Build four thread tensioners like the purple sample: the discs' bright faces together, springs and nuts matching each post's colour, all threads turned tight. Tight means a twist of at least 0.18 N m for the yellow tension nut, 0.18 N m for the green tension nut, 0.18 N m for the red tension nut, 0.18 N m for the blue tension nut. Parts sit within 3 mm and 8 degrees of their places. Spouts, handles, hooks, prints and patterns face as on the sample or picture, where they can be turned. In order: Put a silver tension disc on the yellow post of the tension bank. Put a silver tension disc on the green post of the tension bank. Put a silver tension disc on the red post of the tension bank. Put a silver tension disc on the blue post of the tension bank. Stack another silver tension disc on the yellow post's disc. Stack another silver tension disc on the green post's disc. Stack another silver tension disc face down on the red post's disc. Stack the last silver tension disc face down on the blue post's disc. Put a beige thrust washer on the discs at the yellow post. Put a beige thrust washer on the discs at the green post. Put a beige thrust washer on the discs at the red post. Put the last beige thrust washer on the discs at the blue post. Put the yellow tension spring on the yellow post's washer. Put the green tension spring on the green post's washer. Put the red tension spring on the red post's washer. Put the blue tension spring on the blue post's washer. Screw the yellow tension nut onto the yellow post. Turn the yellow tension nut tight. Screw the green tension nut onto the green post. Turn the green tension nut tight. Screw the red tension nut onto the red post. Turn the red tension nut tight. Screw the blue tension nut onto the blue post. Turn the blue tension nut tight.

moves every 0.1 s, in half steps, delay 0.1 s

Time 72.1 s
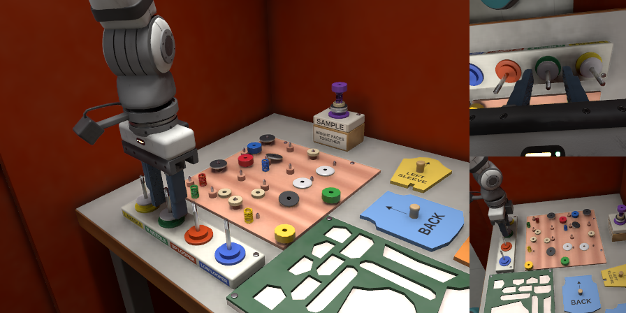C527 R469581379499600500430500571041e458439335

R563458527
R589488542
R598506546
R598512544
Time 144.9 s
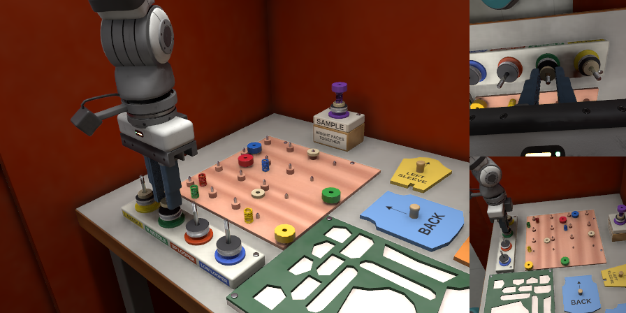C527 R469583379499600500430500571021e458441338

R500510500
R500506500
hold
hold
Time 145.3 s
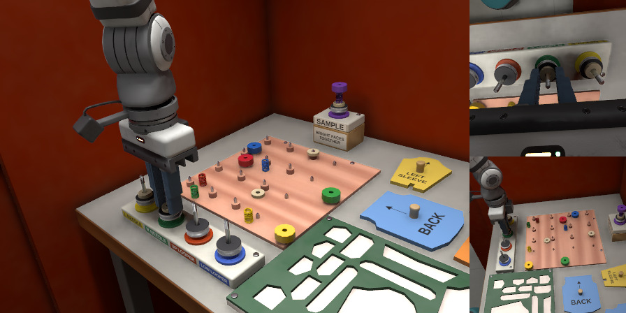C527 R469584379499600500430500571021e459442339

R500500500500500500510
hold
hold
hold
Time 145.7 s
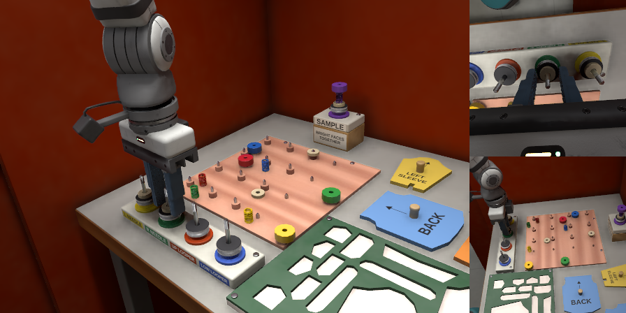C527 R469584379499600500430500571031e459442339

R500494498
R500484498
R502466502
R510446506
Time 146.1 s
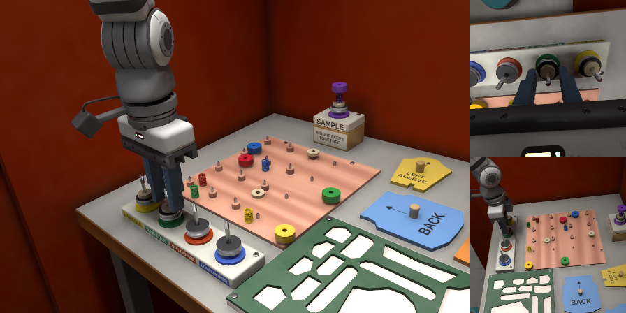C527 R469581379499600500430500571031e458440336

R529448522
R556470543
R574492558
R579504561
